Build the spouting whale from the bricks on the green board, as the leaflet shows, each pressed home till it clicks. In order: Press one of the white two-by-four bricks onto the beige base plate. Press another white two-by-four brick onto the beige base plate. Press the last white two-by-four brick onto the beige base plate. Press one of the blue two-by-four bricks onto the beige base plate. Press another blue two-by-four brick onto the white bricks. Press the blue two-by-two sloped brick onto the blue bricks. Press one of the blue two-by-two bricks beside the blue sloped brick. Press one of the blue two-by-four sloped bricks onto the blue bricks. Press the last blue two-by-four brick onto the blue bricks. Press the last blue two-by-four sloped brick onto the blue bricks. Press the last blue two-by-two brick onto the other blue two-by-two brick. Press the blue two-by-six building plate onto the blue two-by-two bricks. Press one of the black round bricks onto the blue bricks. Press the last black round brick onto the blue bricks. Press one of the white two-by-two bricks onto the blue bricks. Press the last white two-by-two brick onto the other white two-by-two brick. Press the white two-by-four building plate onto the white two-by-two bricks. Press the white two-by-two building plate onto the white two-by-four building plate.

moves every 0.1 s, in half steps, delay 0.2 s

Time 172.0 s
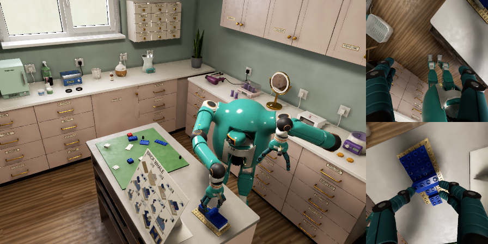C530 R549754480500600500405500469044t500469646i512530647m488530647e531701552 L627711515500600501404500528126t500575645i512426647m488426647e695680525

Rt500507498i500495499m500495499
Rt500503500i500497500m500497500
Rt500505499i500496499m500496499
Rt500512496i500490497m500490497
Rt500501500i500499500m500499500
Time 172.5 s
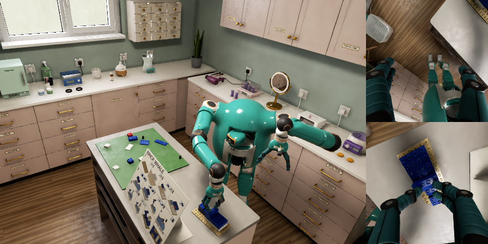C530 R549754480500600500405500469019t500482645i512518646m488518646e531701552 L627711515500600501404500528126t500575645i512426647m488426647e695680525

Rt500507497i500494498m500494498
Rt500495503i500504502m500504502
Rt500496502i500502501m500502501
Rm500503502
hold
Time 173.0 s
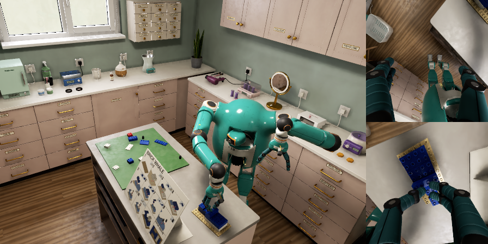C530 R549754480500600500405500469006t500489643i512512645m488512645e531701552 L627711515500600501404500528126t500575645i512426647m488426647e695680525

hold
R500502500
R498504499
R499514502
R499524502502500501500
R499524502
